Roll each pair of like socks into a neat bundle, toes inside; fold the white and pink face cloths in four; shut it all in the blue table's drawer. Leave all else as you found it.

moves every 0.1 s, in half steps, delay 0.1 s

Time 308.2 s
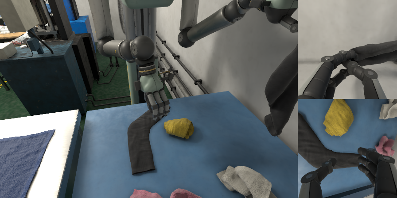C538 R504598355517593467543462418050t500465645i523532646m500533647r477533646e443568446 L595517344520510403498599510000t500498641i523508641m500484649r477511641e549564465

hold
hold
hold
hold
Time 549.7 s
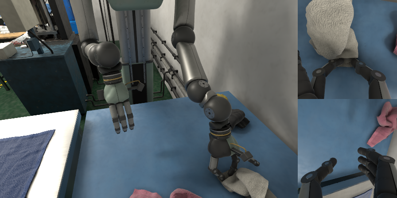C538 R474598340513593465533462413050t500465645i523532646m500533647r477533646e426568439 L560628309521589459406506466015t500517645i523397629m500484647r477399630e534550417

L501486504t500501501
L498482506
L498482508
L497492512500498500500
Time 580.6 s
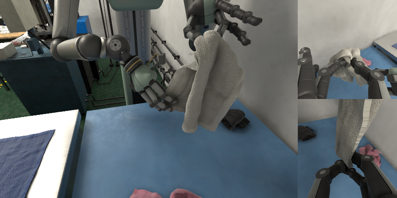C538 R511576339564564458469471409000t500496644i523493642m500513649r477491641e404558411 L532528339489542410407529524003t500515644i523411640m500495646r477423645e559561440

R469482498490496514500 L503508505505512481500e570464465
R472480497490496514500 L505508505505512481500e597458472
R474482497490496514500 L507512506505512481500e592456481
R471480499488496513500 L504510507503512480500e580456486
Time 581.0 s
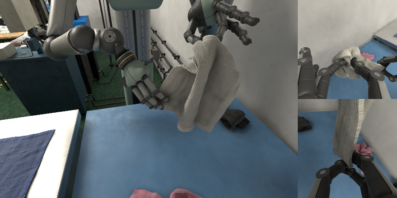C538 R504573338559567454475461411000t500496644i523493642m500513649r477491641e400555408 L533530340489547412415541533003t500515644i523411640m500495646r477423645e576553435

R469480498490496514500 L502508507503512482500e565458489
R469480498490496514500 L502506507503512482500e553458489
R469480498491496512500 L502506507505512481500e545462487
R469482498490496514500 L502508507503512480500e542460489
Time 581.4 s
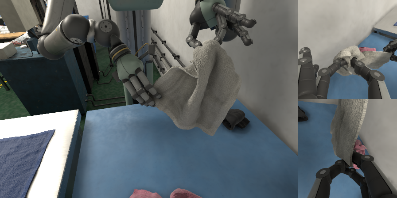C538 R497569337554568451482452414000t500496644i523493642m500513649r477491641e397552405 L534532341488551415424551541002t500515644i523411640m500495646r477423645e588544432

R471480499490496514500 L502508507503512482500e541458492
R472480497490496514500 L504508507503512482500e539456492
R472480497488496513500 L502506507503512480500e536458489
R473482499490496514500 L502508507503512480500e530460489
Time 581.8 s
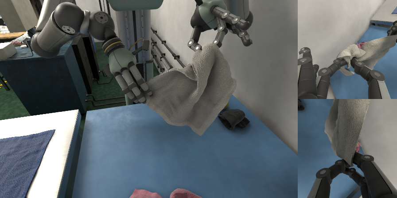C538 R491565336548569446489444418000t500497644i523493642m500513649r477491641e394549402 L534535342488554417436560548002t500515644i523411640m500495646r477423645e597535431

R479478501491496512500 L502510507505512481500e529460491
R485476500491496510500e497478474 L502512507505512483500e527462493
R489478501491496512500e496474468 L500512506503512482500e522466494
R489476501491496512500e497472466 L501512504503512480500e519466491
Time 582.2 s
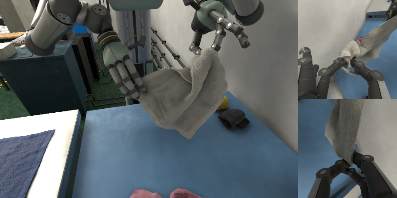C538 R487560335543570443497437422000t500497644i523493642m500514649r477491641e392544397 L535538343489558420450567555002t500515644i523411640m500495646r477423645e603527429

R489476501493496511500e498470468 L503510505503510480500e517464490
R487478501493496511500e499470467 L500512506503512480500e517464490
R487478501491496512500e499470467 L500512508503512482500e515466492
R487476501491498512500e499466467 L500512506503512482500e511468489
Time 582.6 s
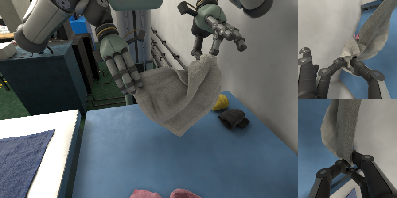C538 R485556335539569439505433426000t500497643i523493642m500514649r477491641e391538391 L535541343491562422464571560002t500515644i523411640m500495646r477423645e606519427

R489474501491498510500e493452463 L502512507503512480500e509466488
R491476502491496510500e488442460 L502512507505512481500e508468486
R489476501493496512500e485430457 L500512506505512483500e506468485
R487478501493496512500e487424457 L500512506503510482500e504468486
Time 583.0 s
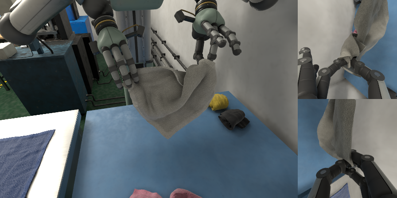C538 R483551334535568435512428431000t500497643i523493642m500514649r477491641e389526382 L536544344493565424480573565002t500515644i523411640m500495646r477423645e608512424

R487478501493496512500e486422461 L500512506503510480500e503470482
R489480503493496511500e490432468 L500510506503510482500e500474485
R493486502e494460482 L501504504e502484492
Re499488496
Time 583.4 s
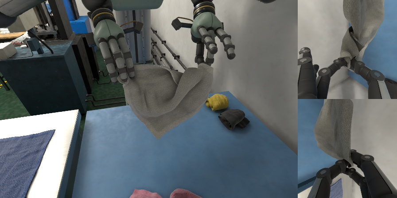C538 R480547334531567433519426435000t500498643i523493642m500514649r477490641e387512376 L537547345496567426493574567002t500515644i523411640m500495646r477423645e609507422

R499498504500500500500 L499498504
hold
hold
hold
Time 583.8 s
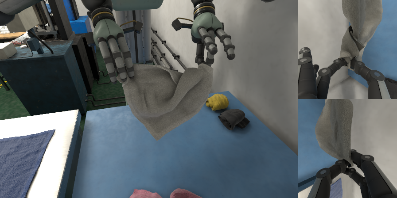C538 R480547334531567433519426435000t500498643i523493642m500514649r477490641e386512376 L537547345496567426492574567002t500515644i523411640m500495646r477423645e609506422

hold
hold
hold
hold
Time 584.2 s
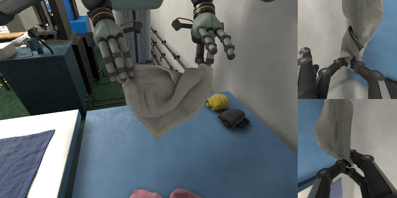C538 R480547334531567433519426435000t500498643i523493642m500514649r477490641e386512376 L537547345496567426492574567002t500515644i523411640m500495646r477423645e609507422

hold
hold
hold
hold
hold
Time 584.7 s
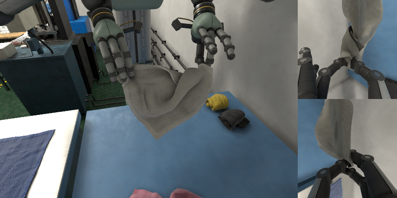C538 R480547334531567433519426435000t500498643i523493642m500514649r477490641e387512376 L537547345496567426492574567002t500515644i523411640m500495646r477423645e609507422

hold
Le496510501
Le491526502
Le486538505
Le484544506
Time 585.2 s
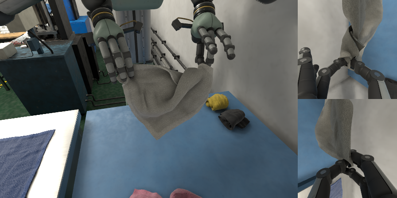C538 R480547334531567433519426435000t500498643i523493642m500514649r477490641e387512376 L537547345496567426492574567002t500515644i523411640m500495646r477423645e607511422

Le486534505
hold
hold
hold
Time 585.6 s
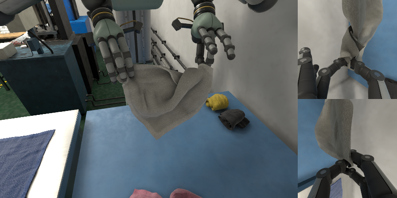C538 R480547334531567433519426435000t500498643i523493642m500514649r477490641e387512376 L537547345496567426492574567002t500515644i523411640m500495646r477423645e606515423

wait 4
Lt500477488m500532478
Lt500486493i500496497m500520487r500493497
Lt500504499i500492494m500494498r500483491
Lt500517500m500475500r500481489
Lt500520501i500487489m500472501r500484489
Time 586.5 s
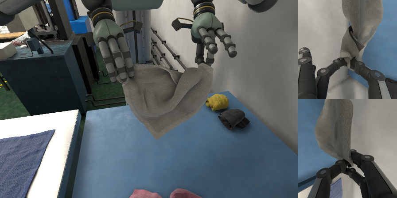C538 R480547334531567433519426435000t500498643i523493642m500514649r477490641e387512376 L537547345496567426492574567011t500518644i523408638m500489645r477409638e606515423

Lt500520501m500474501r500489491
Lt500510500m500489500r500493494
Lt500503500i500493494m500497500
Li500494494
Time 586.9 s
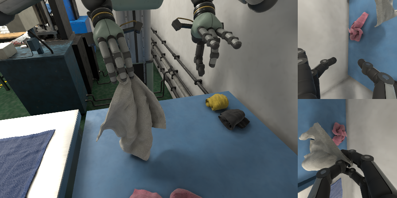C538 R480547334531567433519426435000t500498643i523492641m500514649r477490641e386512376 L537547345496567426492574567051t500535645i523401633m500467646r477399630e606515423

Li500496496m500501500r500499499
Lm500501500
Li500496497
Li500496496
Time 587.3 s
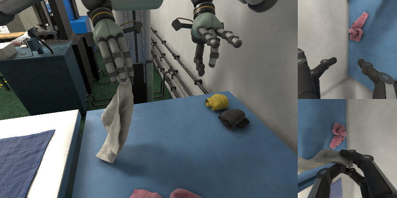C538 R480547334531567433519426435000t500498643i523492641m500514649r477490641e386512376 L537547345496567426493574567049t500534645i523400632m500467646r477398629e606515423

hold
Li500499499
hold
hold
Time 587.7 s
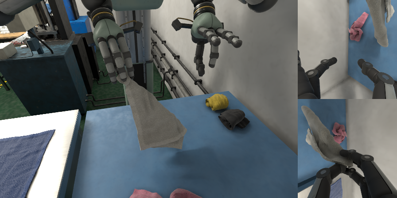C538 R480547334531567433519426435000t500498643i523492641m500514649r477490641e386512376 L537547345496567426492574567049t500534645i523397628m500468646r477398629e606515423

hold
hold
hold
hold
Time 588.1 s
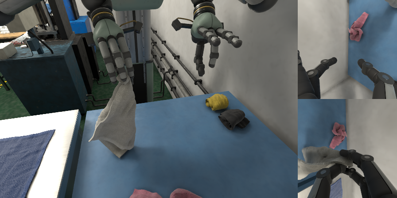C538 R480547334531567433519426435000t500498643i523492641m500514649r477490641e386512376 L537547345496567426492574567049t500534645i523397629m500468646r477398629e606515423

hold
hold
hold
hold
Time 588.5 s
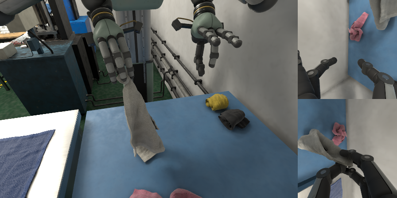C538 R480547334531567433519426435000t500498643i523492641m500514649r477490641e386512376 L537547345496567426492574567049t500534645i523397629m500468646r477398629e606515423

hold
hold
hold
hold
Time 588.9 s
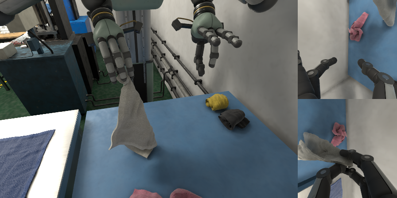C538 R480547334531567433519426435000t500498643i523492641m500514649r477490641e386512376 L537547345496567426492574567049t500534645i523397629m500468646r477398629e606515423

hold
hold
hold
hold
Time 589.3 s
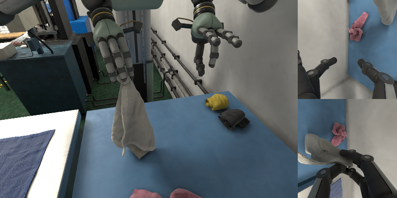C538 R480547334531567433519426435000t500498643i523492641m500514649r477490641e386512376 L537547345496567426492574567049t500534645i523397629m500468646r477398629e606515423

hold
hold
hold
hold
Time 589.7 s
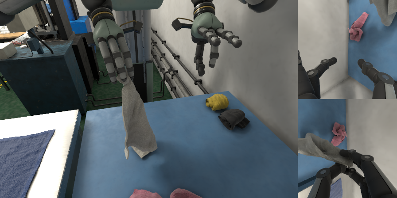C538 R480547334531567433519426435000t500498643i523492641m500514649r477490641e386512376 L537547345496567426492574567049t500534645i523397629m500468646r477398629e606515423

hold
hold
hold
hold
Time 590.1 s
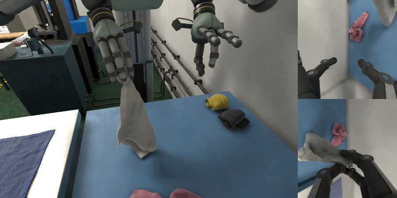C538 R480547334531567433519426435000t500498643i523492641m500514649r477490641e386512376 L537547345496567426492574567049t500534645i523397629m500468646r477398629e606515423

hold
hold
hold
hold
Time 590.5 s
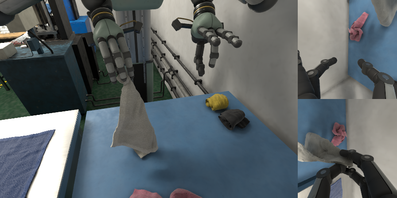C538 R480547334531567433519426435000t500498643i523492641m500514649r477490641e386512376 L537547345496567426492574567049t500534645i523397629m500468646r477398629e606515423

hold
hold
hold
hold
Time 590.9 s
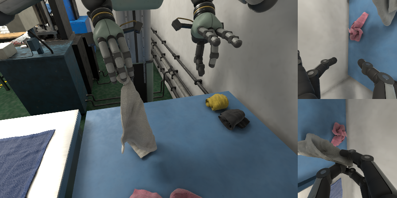C538 R480547334531567433519426435000t500498643i523492641m500514649r477490641e386512376 L537547345496567426492574567049t500534645i523397629m500468646r477398629e606515423

hold
hold
hold
hold
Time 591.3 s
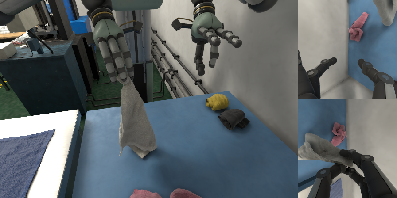C538 R480547334531567433519426435000t500498643i523492641m500514649r477490641e386512376 L537547345496567426492574567049t500534645i523397629m500468646r477398629e606515423

hold
hold
hold
hold
